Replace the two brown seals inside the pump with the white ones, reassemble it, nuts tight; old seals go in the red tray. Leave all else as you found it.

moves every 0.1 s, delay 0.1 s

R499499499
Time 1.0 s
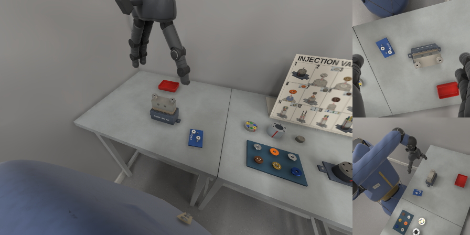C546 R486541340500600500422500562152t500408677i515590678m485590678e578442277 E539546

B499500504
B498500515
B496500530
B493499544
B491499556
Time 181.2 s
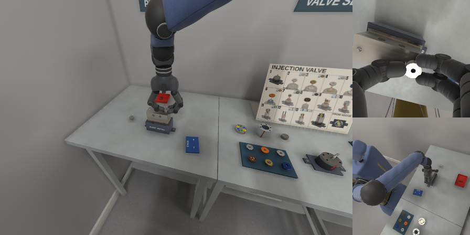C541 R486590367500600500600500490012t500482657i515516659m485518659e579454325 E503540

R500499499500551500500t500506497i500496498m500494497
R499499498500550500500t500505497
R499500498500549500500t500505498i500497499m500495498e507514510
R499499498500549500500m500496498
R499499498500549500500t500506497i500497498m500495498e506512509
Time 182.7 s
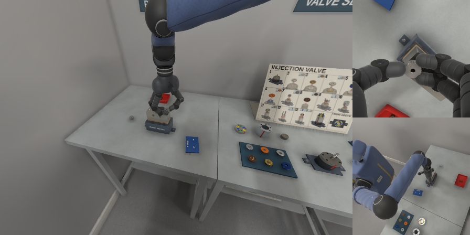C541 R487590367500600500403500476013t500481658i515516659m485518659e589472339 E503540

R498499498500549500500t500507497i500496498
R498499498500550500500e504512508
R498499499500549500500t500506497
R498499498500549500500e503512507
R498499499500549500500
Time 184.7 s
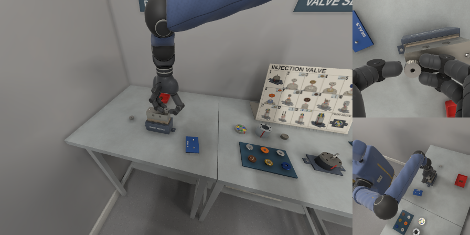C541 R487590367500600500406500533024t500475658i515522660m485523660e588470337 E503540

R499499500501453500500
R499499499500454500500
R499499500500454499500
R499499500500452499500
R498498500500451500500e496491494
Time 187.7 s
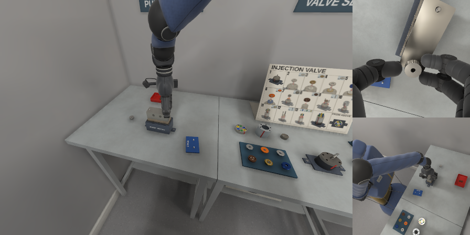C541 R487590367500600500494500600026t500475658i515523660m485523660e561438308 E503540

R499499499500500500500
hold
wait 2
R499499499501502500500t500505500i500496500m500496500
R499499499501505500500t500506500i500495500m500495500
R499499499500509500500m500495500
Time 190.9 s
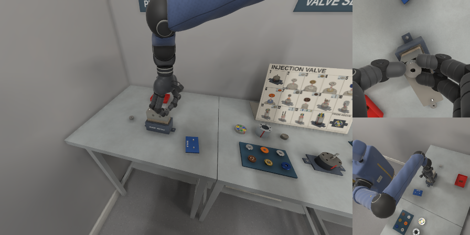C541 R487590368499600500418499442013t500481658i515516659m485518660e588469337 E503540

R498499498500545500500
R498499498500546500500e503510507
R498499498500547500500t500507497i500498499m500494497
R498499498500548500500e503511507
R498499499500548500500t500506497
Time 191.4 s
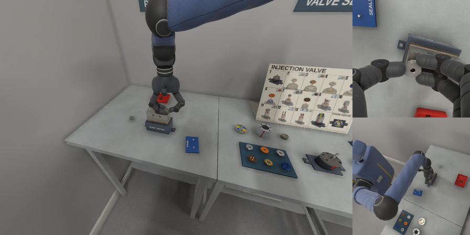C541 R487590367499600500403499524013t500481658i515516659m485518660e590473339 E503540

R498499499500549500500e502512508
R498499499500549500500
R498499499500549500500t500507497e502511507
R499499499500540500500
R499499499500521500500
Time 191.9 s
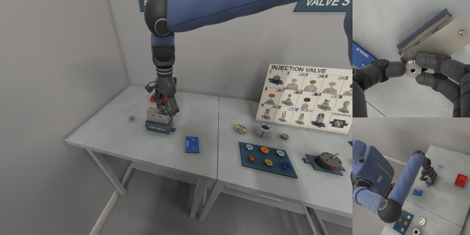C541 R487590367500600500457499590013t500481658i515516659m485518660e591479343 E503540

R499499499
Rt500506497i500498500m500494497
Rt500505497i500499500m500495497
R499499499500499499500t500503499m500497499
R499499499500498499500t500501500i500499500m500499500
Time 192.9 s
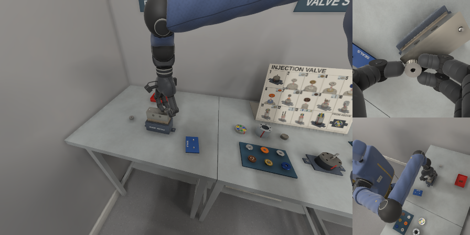C541 R487591367500600500434500575022t500477658i515521660m485522660e591477342 E503540

R500498499500451500500i500504500m500502500
R499498500500451500500i500501500e498491493
R499499500500451500500
R499499500500451500500e496490493
R499499500500451500500
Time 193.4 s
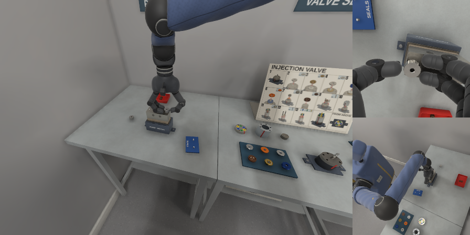C541 R487590367499600500400499495027t500474658i515524660m485524660e589471338 E503540

R499499500501451500500e495489493
R499499500501451500500
R499499500500451499500
R498498500500451499500e493489493
R498499500500451500500
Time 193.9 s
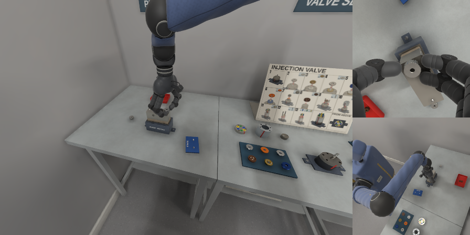C541 R487590368500600500442500418027t500474658i515524660m485524660e586465334 E503540

R498499499500451500500e494489492
R498499499500450500500
R497498499500451500500e492488491
R498499499501451500500
R498498499501451500500e493488491
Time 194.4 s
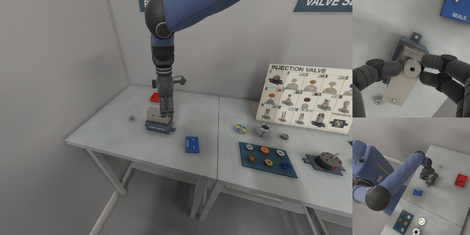C541 R487590368500600499520499402027t500474658i515524660m485524660e582460330 E503540

R499499498500451500500
R498498498500450500500e491489490
R499499498500449500500
R498498498500449500500e490488489
R499499499500449500500
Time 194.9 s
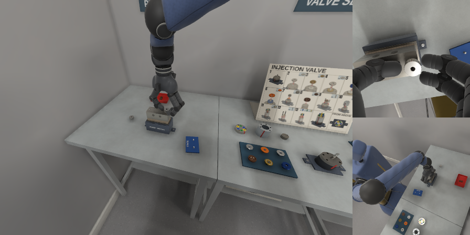C541 R486590367500600499594500466027t500474658i515524660m485524660e576452323 E503540

R499499499500448500500e489488489
R499499498500449500500
R499498498501449500500
R499499498501449500500e489489488
R500499498500449500500
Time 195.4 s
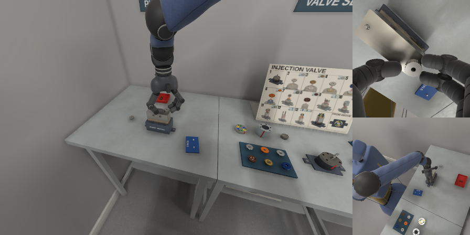C541 R487590367500600500582500557027t500474658i515524660m485524660e570445317 E503540

R499499498500448500500e487489488
R500499499500448500500
R500498499500449500500
R500499498500451500500e487491489
R500499499500466500500
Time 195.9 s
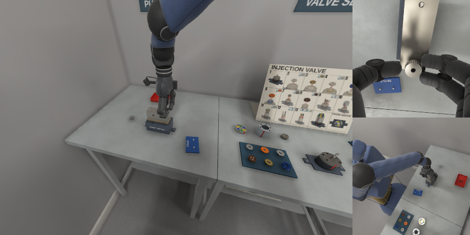C541 R487590367500600500503500600027t500474658i515524660m485524660e563439310 E503540

R499499499500486500500
hold
R500499499500500500500
hold
Rt500503500i500498500m500497499
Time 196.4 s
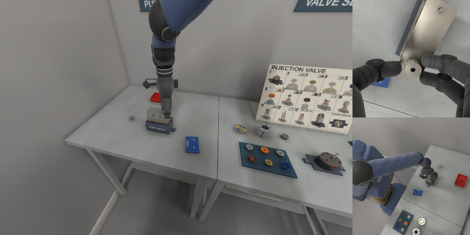C541 R487590367500600500490500599027t500474658i515524660m485524660e562439309 E503540

R498499499501502500500t500506500i500495500m500495499
R498499499501504499500m500495500
R499499499500508499500i500495500m500495500
R499499499500512500500t500503500m500501500
R499499499500521500500t500503498i500496499m500496498
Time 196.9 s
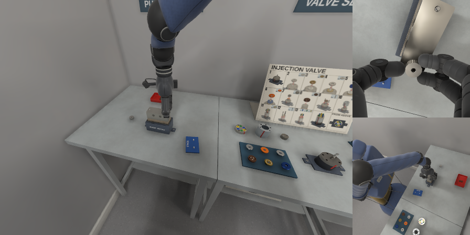C541 R487590367500600500501500600017t500480659i515518660m485520660e563439309 E503540

R498499499500531500500t500509494i500492496m500491495
R498499500500541500500t500515490i500487493m500485493e511510513
R499499500500547500500t500516490i500487492m500485492
R498498499500550500500t500518490i500486493m500484493e513512514
R499498499500551500500t500516491i500488494m500485493
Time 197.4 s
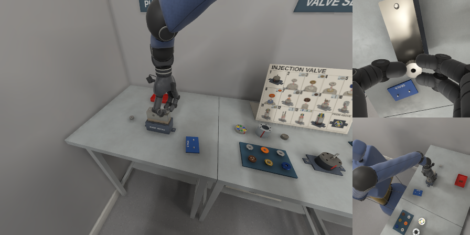C541 R487591367501600500569500573012t500482657i515516658m485518659e569444315 E503540

R499498499500552500500t500514493i500489496m500487495e513513513
R499498499500552500500t500512494i500490496m500488495
R499498499500551500500t500509495i500492497m500490496
R500499499500551500500t500507496i500494497m500492497e513513514
R500499499500551500500t500506497i500495498m500493497
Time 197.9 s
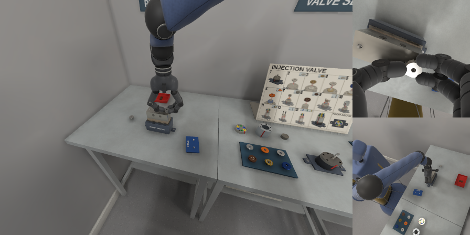C541 R486590367500600499600500496012t500482658i515516659m485518660e574449321 E503540

R499499498501551500500t500505497i500497498m500495498e511513513
R499499498501551500500t500505498i500497499
R499499498500551500500t500504498i500498499m500496498e510514512
R499499498500551500500
R499499498500551500500t500505497e509514511
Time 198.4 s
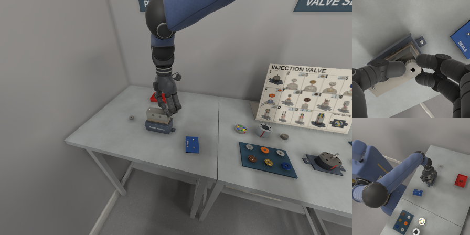C541 R487590368500600500547500412014t500480658i515516660m485518660e581457328 E503540

R499499498500551500500i500497498
R499499498500551500500t500507497i500496498m500495498e508514511
R499499498500550500500m500494498
R499499498500549500500t500508496e506512510
R499499498500549500500m500494497
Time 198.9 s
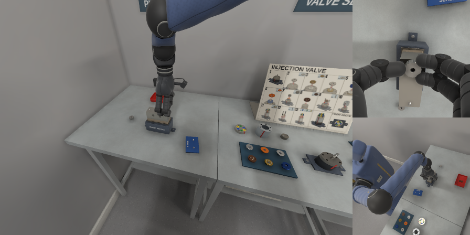C541 R487590368499600500458500409013t500480658i515516659m485517660e586464333 E503540

R498499498500549500500t500507497e505513509
R498499498500549500500
R498499498500549500500e504512508
R498499498500548500500
R498499498499549500500
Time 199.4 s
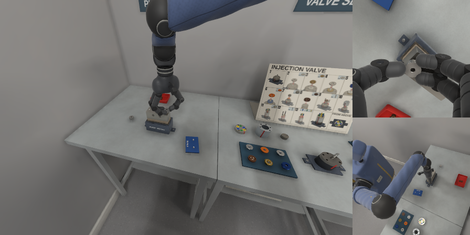C541 R487590367499600501403499477013t500481658i515516659m485517660e589470337 E503540

R498499498499549500500e503512508
R498499498500549500500t500506497m500495498
R498499498500549499500
R498499498500549500500i500497499e502511508
R498499498500549500500
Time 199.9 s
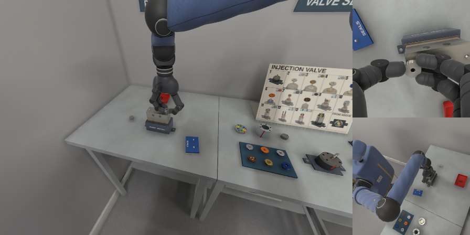C541 R487590367500600500417500555013t500480658i515516659m485518660e590475341 E503540

R498499498500549500500e502511507
R498499499500541500500
R498499499500523500500
R499499499t500505498
Rt500504498i500498498m500496498
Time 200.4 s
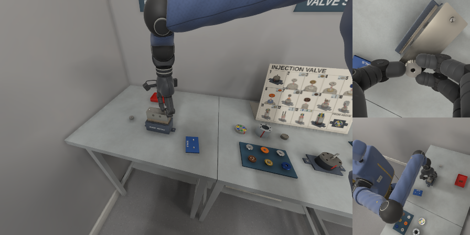C541 R487590367500600500467500595013t500481658i515516660m485518660e591480343 E503540

Rt500503499i500499499
Rt500502499m500498499
R499499499500498500500t500501500i500499500m500499500
R499499499500494500500t500499500i500501500m500501500
R499499499500486500500t500497500i500502500m500502500e499496498
R500499499500475499500t500496500i500504500m500504500
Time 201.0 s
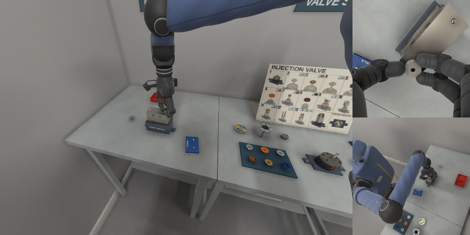C541 R487590367500600500458500591017t500479658i515518660m485519660e591479343 E503540

R500499499500463500500t500495500i500506500m500505500
R499499499500455500500t500497500i500506500m500505500e500493494
R500499500500451500500i500504500m500502500
R499498500500450500500e498490493
R499498500500451500500
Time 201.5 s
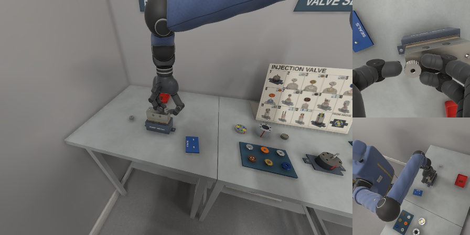C541 R487590367500600500405500532027t500475658i515524660m485524660e590474340 E503540

R499499500501451500500e497490494
R499499500501451500500
R499499500500451500500e496490493
R499499500500451500500
R498499500500451500500e494490493
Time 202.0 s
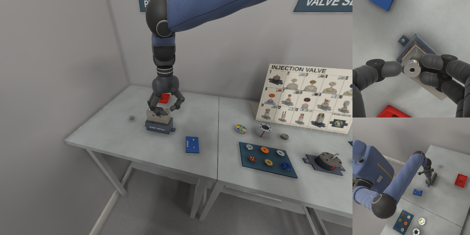C541 R487590367499600500416499446027t500474658i515524660m485524660e588468336 E503540

R498498500500451500500
R498498499501451500500
R498499499501451500500e493489492
R498499499500451500500
R498498499500451499500e491488492
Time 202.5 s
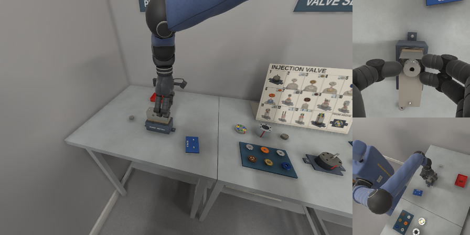C541 R487590368499600499491499400027t500474658i515524660m485524660e584462331 E503540

R498499499500451500500
R498499499500451500500e492488491
R499499499500451500500
R499498498501450500500
R498499498501449500500e490488490
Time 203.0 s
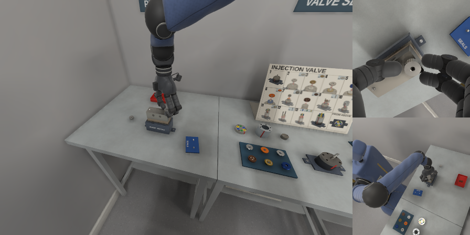C541 R487590368500600499567499426027t500474658i515524660m485524660e580456327 E503540

R498499498500449500500
R498498498500449500500e489488489
R499499499500449500500
R500499499500449500500e489489489
R499499498500448500500
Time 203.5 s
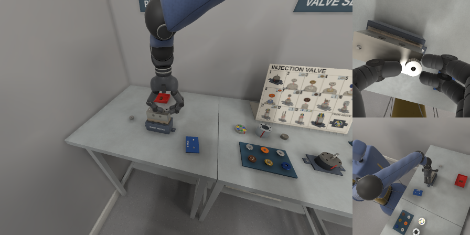C541 R486590367500600499598500520027t500474658i515524660m485524660e573448320 E503540

R499498498501448500500
R499499498500449500500e488489488
R500499498500449500500
R500499498500449500500
R500498499500449500500e488490488
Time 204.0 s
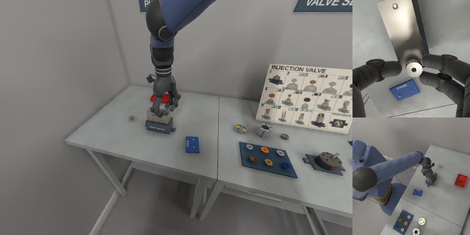C541 R487590367500600500541500591027t500474658i515524660m485524660e567442313 E503540

R501499499500449500500
R500499499500463500500
R500499499500484500500
hold
hold
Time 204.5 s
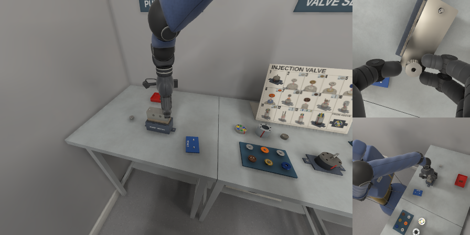C541 R487590367500600500490500599027t500474658i515524660m485524660e563439309 E503540

R498499499501502500500t500503500i500498500m500498500
R498499499501505500500t500506500i500495500m500495500
R499499499500509500500m500495500
R499499500500514500500t500504500i500495500m500495500
R498499500500523500500t500499500i500495500m500500499e504505507
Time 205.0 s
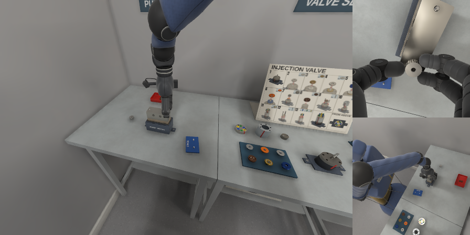C541 R487590367500600500500500600018t500479659i515520660m485520660e564439310 E503540

R498499500500533500500i500499500m500499500
R498499499500543500500t500507495i500494497m500493496
R499499499500549500500t500517490i500487492m500484492e511511514
R498499499500551500500t500523486i500482489m500480489
R498499500500551500500t500520487
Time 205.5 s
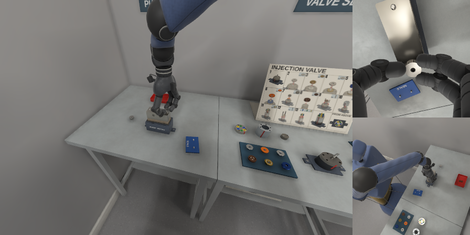C541 R487591367500600500572500569012t500482657i515516659m485517659e569444316 E503540

R498499500500551500500t500521487i500481490m500481490e511513514
R499499500500551500500
R499499500500551499500
R499499500500551500500t500520488i500482490m500482491e510514514
R499499499500551500500t500518489i500483491m500483492
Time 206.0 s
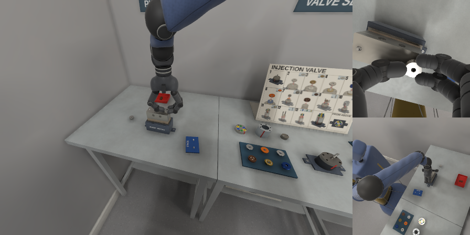C541 R486591368500600500600500492012t500482657i515516659m485517659e575450322 E503540

R500499499500551500500i500484492m500484492
R499499499500551499500t500517490i500485492e508514513
R499500499500551499500t500516491m500485493
R499500498500551500500i500486493m500486493e508513511
R499500498500551500500t500515492
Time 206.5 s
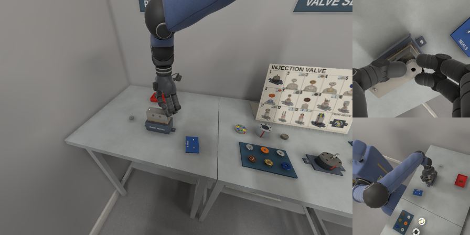C541 R487591368500600500544500410012t500482657i515516659m485516659e581458329 E503540

R499500498500550500500i500487493m500487494
R499500498500549500500e509515511
R499500498500549500500t500515492
R499500498499549500500t500514492e507513510
R499500498499549500500
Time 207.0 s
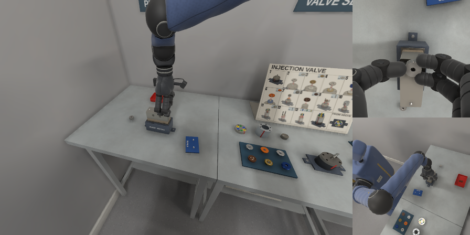C541 R487590368499600499456499410012t500481658i515516659m485516659e586465334 E503540

R499500498500549500500e506513509
R498500498500549500500
R498500498500549500500e504513509
R498500498500549500500
R498500498500549499500e503512508
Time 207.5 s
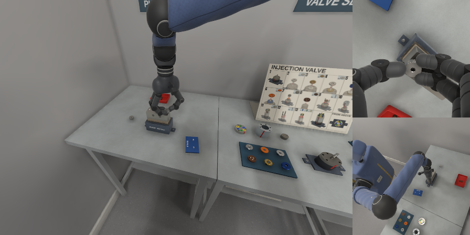C541 R487591368499600500404499470012t500481658i515515659m485516659e589470337 E503540

R498500498500549500500t500516491
R498500499500550500500i500491495m500486493e503512508
R498500499500550500500t500515492
R498500499499549500500e501511508
R499500500499539500500t500514492i500494496m500486493
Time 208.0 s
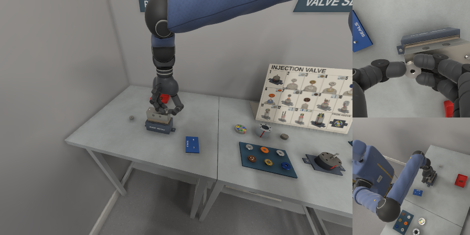C541 R487591367499600501422499563011t500481658i515511658m485519660e591477342 E503540

R500499500501490500500i500496497
Ri500498498m500484492
R500498500500487500500t500513493m500485493
Rm500484492
hold
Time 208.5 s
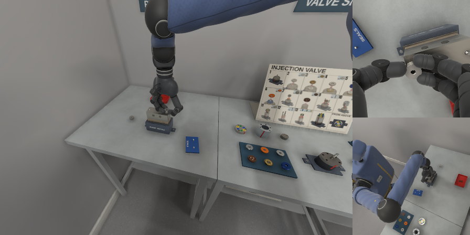C541 R487591366499600501418499557011t500482658i515511658m485519660e591477342 E503540

R499499499500500500500
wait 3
Rt500510494i500497498m500487494
Rt500504498i500499499m500495498
R499498500t500499500i500501500m500500501
R499498501500499500500t500498500i500502500m500501500
Rt500497500i500503500m500502500
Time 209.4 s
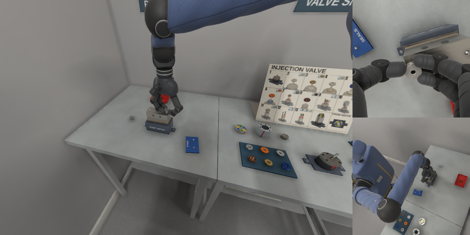C541 R487591366499600502418499557013t500480658i515512658m485521661e591477342 E503540

R500499500t500496500i500505500m500504500
Rt500493501i500513501m500507499
Rt500494500i500515501
Rt500497500i500514501m500502499
Ri500505501m500499500
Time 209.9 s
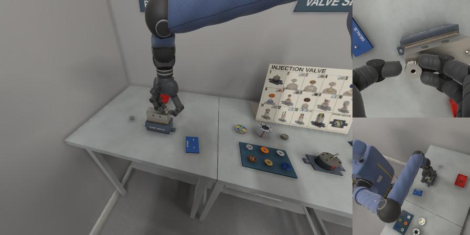C541 R487591367499600502417499556028t500474658i515523659m485527660e591477341 E503540

Ri500499501
hold
R498498499
R499491499
R499483499499499500500e498485489
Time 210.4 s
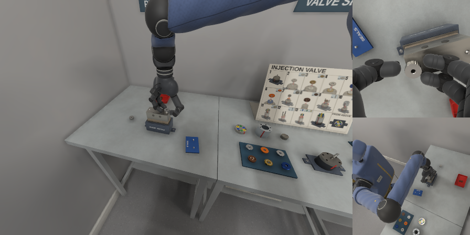C541 R487591366499600502417499556030t500473658i515526660m485526660e591477341 E503540

R498476499499494500500e494472481
R495473500500488499500e492473481
R488478503500477499500e486481489
R480488507500467500500e479488495
R473496511500459500500e471491500
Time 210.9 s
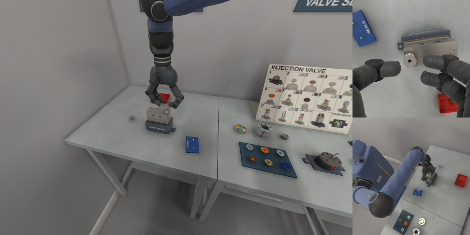C541 R485580367500600501408499540030t500473658i515526660m485526660e587466334 E503540

R470501511500456499500
R470504511500456499500e468501508
R470506510500456500500e470503507
R471508510500456500500e468500504
R471508510501455500500e465497500
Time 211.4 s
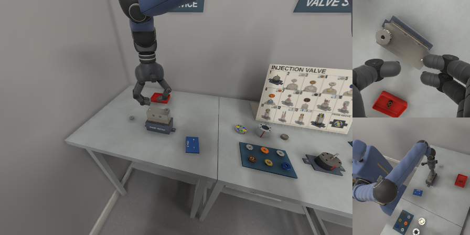C541 R469582374500600499410500456030t500473658i515526660m485526660e567462335 E503540

R469508510501455500500e464496499
R470509511501454500500e464497498
R470509511500454501500e464498497
R470510511500455501500e464499496
R471510510501455501500e463499496
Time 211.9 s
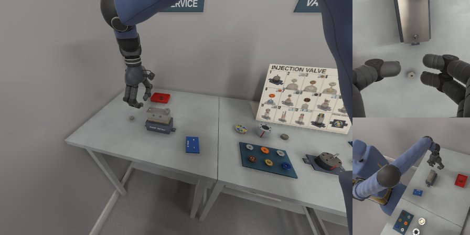C541 R454587380500600499473499404030t500473658i515526660m485526660e547460333 E503540

R471512510501454501500e463500496
R472514509501455500500
R473516509501455500500
R476519508501455501500
R481523507501455501500
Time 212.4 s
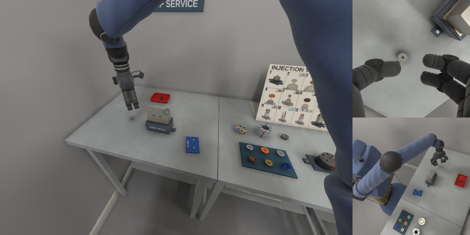C541 R439595386501600500554499416030t500473658i515526660m485526660e527461330 E503540

R487527505501456501500e481516508
R492529502500459500500e496526521
R497526501500469501500e506529526
R500520500501479501500e507523521
R501511498501489500500e505514513
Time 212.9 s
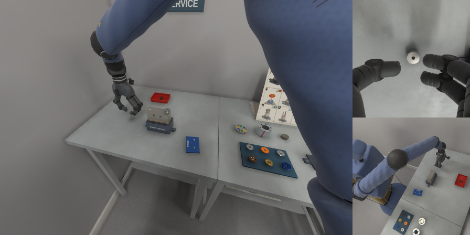C541 R434609388500600500595500469030t500473658i515526660m485526660e524471338 E503540

hold
hold
R499499499500500500500
hold
Rt500502501i500497500m500497500
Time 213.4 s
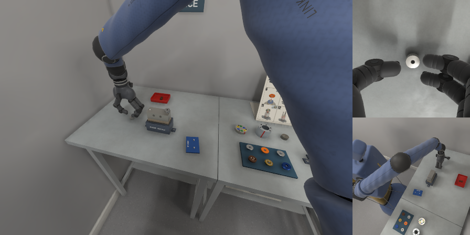C541 R434611388500600500597500476030t500473658i515526660m485526660e524472339 E503540

R500506499t500503499i500497499m500497499e502510508
R500514499t500501500i500498500m500498500e505520516
R500518499t500504498i500496498m500496498e504522516
R500516500t500500501i500499501m500500501
R500509499t500503499i500497499m500497499
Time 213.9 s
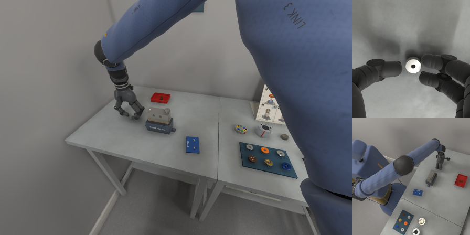C541 R434617388500600500597500476023t500476657i515522659m485522659e525479344 E503540

Rt500499501i500501501m500501501
hold
hold
Rt500502500i500498500m500498500
Rt500505500i500495500m500495500
